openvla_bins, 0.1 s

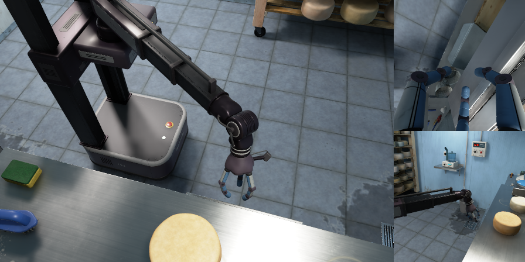R 134 188 1005, 3 83 55, -30 53 -79, 53, tips 0 -26 147, 27 27 147, -24 30 147. Camera 1040, -2 -58 -81

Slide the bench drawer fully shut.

129 122 132 128 128 128 127 128 123 128 131 129 128 125 127 128
